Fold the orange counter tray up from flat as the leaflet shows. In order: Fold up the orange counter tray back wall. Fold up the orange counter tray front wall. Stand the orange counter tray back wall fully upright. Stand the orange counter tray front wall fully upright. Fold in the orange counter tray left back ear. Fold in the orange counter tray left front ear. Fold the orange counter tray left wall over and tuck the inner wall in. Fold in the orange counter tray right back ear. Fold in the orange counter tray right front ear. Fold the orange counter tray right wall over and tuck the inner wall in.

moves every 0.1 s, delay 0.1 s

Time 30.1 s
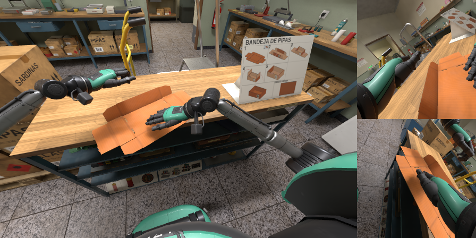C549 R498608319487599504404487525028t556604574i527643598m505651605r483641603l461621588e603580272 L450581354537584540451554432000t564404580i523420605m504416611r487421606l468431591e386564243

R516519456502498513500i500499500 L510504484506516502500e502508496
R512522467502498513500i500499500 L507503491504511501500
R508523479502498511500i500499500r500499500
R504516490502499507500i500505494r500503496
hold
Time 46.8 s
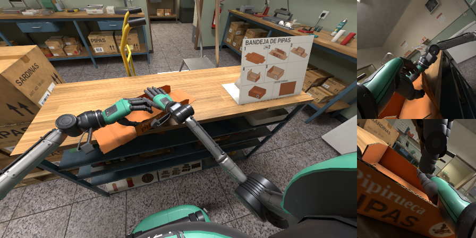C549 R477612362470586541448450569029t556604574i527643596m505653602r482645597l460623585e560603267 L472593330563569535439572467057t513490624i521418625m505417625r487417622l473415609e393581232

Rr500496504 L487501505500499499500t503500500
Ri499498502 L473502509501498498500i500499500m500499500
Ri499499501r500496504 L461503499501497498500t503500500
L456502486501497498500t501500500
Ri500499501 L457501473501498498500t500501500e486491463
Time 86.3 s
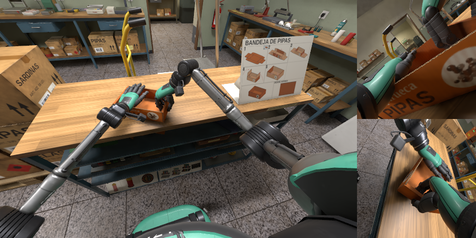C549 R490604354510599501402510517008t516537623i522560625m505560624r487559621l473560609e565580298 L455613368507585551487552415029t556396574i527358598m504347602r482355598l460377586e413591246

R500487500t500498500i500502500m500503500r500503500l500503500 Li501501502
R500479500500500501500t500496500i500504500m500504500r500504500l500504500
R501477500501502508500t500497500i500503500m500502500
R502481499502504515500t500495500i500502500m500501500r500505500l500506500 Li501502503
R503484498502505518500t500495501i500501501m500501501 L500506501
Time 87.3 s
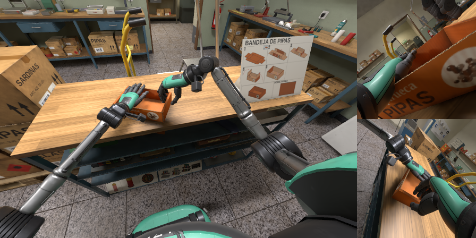C549 R494591352483598505404482524023t515528624i521566626m505566625r487567621l473569609e574585291 L455612368508585552487553416029t556396574i527357597m504347602r482354597l460377586e413591246

R499513501 Li501502502r500500499
R498511502 Li501501500r500499498
R498515502i500501500m499502502 Li501501500r500500499
R499517502 Li501501500r500500501
R500517501m499504504 Li501501500
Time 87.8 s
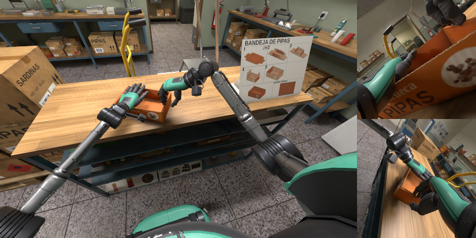C548 R493593353481598506405480523021t515528624i521565625m504564622r487567621l473569609e574586291 L455613369508585552487553416029t556396574i527357597m504347602r482354596l460377586e413592247

Ri500503501 Li501501500r500501501
Rm499505505 Li501500498
Ri501502500m499506506 Li501499497
R502512501498500498500t500496500i501504500m499511507r500504500l500504500 L499504501i501499497
R503501500499502500500t500490500i500508500m500519507r500509500l500509500 L498491501i501498495e492494502
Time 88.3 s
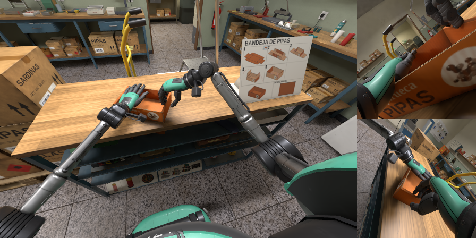C548 R493593353481598507405480523024t515527624i521568626m504564623r487567621l473569609e575586290 L455613368507585551487552415030t556396574i527356596m504347602r482355597l460377586e413591247

R507488499499504502500t500485500i500513500m500522506r500512500l500514500 L495476499i501498495
R514475496501505505500t500483500i499516500m500529502r500514500l500517500e509501494 L489462495i501497494
R522465491502506506500t500482500i500517500m500517497r500516500l500514499 L482457488i500498497
R531469487502506506500t500482500i500517500m500513497r500519500l500512497 L475460481i500499499
R535475487502505506500t500482499i500516499m500511498r500520500l501510496 L470467478
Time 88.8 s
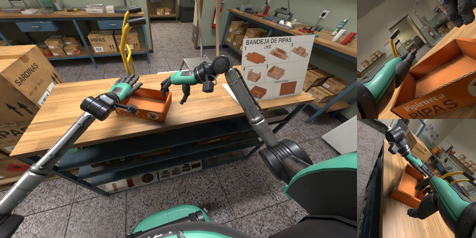C549 R502581349473596511410471531076t515503625i521592626m504596626r487590622l472591608e582587284 L448595363507585551488552415030t556396574i527356596m504347602r482355597l460377586e403585244

R536483488502505505500t500485498i500511499m500511499r500517500l500513494 L465475477
R534488489502505505500i500508499l500508496 L463481476
R528492490502505506500i500505499l499506497 L463486476
R520495492502505505500 L467490478
R511498496501503503500 L473493482
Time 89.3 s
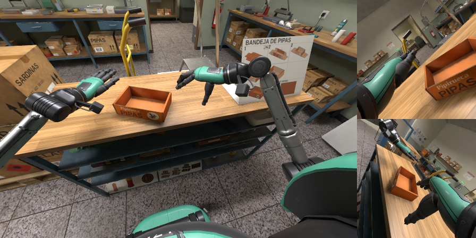C549 R517574343465592519416460538096t515488623i521605624m504606625r487607622l472604602e593589272 L429585351507585551487552415030t556396574i527354595m504347602r482355597l460377586e388575231

L480497487
L490499494
L497500499
hold
hold
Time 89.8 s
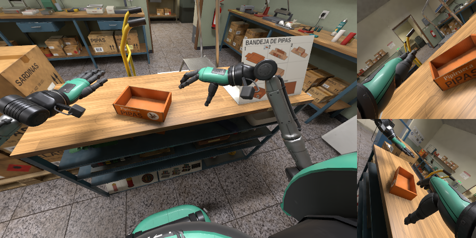C549 R518574343464591519417459539096t515488623i521606624m504606625r487607622l472604602e593589271 L424584348507586551487552415030t556396574i527354595m504347602r482355597l460377586e385572226

hold
hold
R500500499
hold
R500500499
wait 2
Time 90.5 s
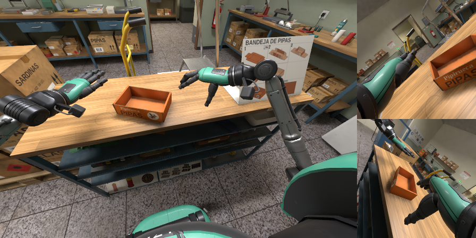C549 R518574343464591519417459539096t515488623i521606624m504606625r487607622l472604602e593589271 L424584348507586551487552415030t556396574i527354595m504347602r482355597l460377586e385572226

hold
hold
hold
hold
hold
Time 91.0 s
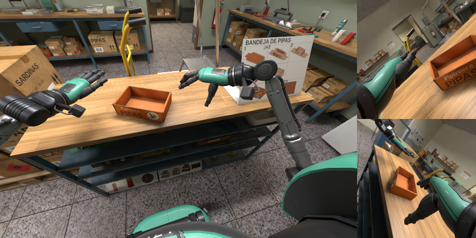C549 R518574343464591519417459539096t515488623i521606624m504606625r487607622l472604602e593589270 L424584348507586551487552415030t556396574i527354595m504347602r482355597l460377586e385572226

hold
hold
hold
hold
hold
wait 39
done
